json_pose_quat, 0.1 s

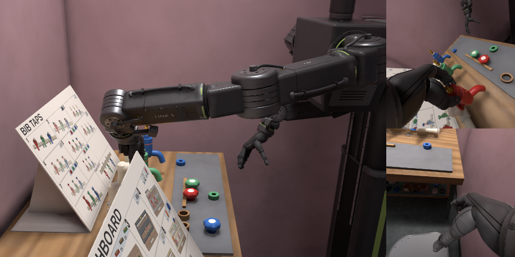R 208 -198 -25, -3 54 -84, 84 -44 -31, 81, tips 13 -10 103, 18 89 104, 3 90 105, -11 90 102, -24 88 86. L 611 169 143, 0 0 -100, 21 98 0, 24, tips 13 -20 104, 21 -56 106, 6 -57 106, -9 -35 47, -18 -34 43. Camera 574 1099 570, -11 -94 -33, -99 10 3
{"right": {"position": [0.208, -0.198, -0.025], "rotation": [0.253, -0.841, -0.462, -0.123], "gripper": 0.081, "thumb": [0.013, -0.010, 0.103], "index": [0.018, 0.089, 0.104], "middle": [0.003, 0.090, 0.105], "ring": [-0.011, 0.090, 0.102], "little": [-0.024, 0.088, 0.086]}, "left": {"position": [0.611, 0.169, 0.143], "rotation": [0.001, 0.103, 0.995, -0.001], "gripper": 0.024, "thumb": [0.013, -0.020, 0.104], "index": [0.021, -0.056, 0.106], "middle": [0.006, -0.057, 0.106], "ring": [-0.009, -0.035, 0.047], "little": [-0.018, -0.034, 0.043]}}

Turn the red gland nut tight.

{"right": {"position": [0.207, -0.198, -0.025]}, "left": {"position": [0.611, 0.170, 0.143], "rotation": [0.001, -0.036, 0.999, 0.004], "gripper": 0.026, "thumb": [0.014, -0.020, 0.104], "index": [0.021, -0.058, 0.106], "middle": [0.006, -0.058, 0.106], "ring": [-0.008, -0.034, 0.047], "little": [-0.018, -0.034, 0.044]}}
